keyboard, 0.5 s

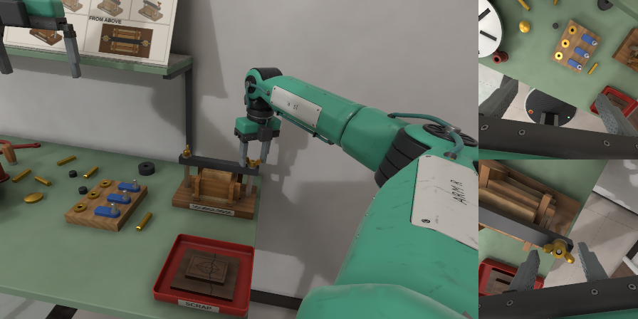R 72 341 594, 0 100 0, 89 0 45, 55. L -375 128 508, 0 100 0, 99 0 17, 110. Camera 503, 5 50 86, 100 -10 0

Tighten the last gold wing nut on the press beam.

R> f3 w1 x40 L> a1
